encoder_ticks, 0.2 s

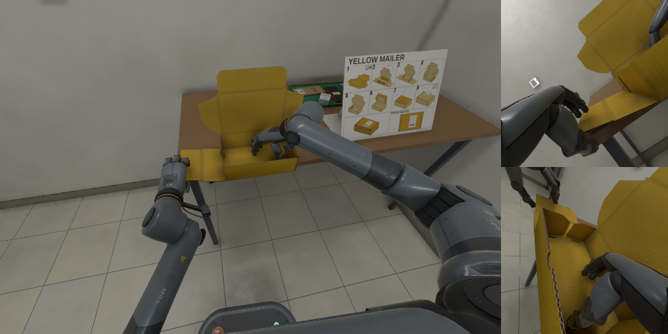R joints 39 52 -42 106 63 -60 2, 602 -124 768, 1 0 -100, 67 74 1, 78, tips 16 -1 124, 28 92 125, 6 95 124, -17 94 121. L joints -14 11 -28 121 -44 -41 48, 535 151 780, 63 3 -78, -77 -5 -63, 52, tips 17 -13 124, 27 -81 125, 6 -81 124, -16 -81 121. Torso joints 506. Base. Head -7 49. Camera 124 -8 1259, 66 -8 -75, -12 -99 0
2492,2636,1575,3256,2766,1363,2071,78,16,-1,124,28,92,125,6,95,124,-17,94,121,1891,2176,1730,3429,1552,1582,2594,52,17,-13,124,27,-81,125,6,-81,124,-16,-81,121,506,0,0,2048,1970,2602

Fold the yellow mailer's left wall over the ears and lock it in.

2482,2631,1568,3243,2768,1376,2058,62,17,11,124,28,87,125,6,91,125,-17,94,121,1927,2182,1738,3423,1591,1564,2573,52,17,-13,124,26,-81,125,6,-81,124,-16,-81,121,505,0,0,2048,1970,2602
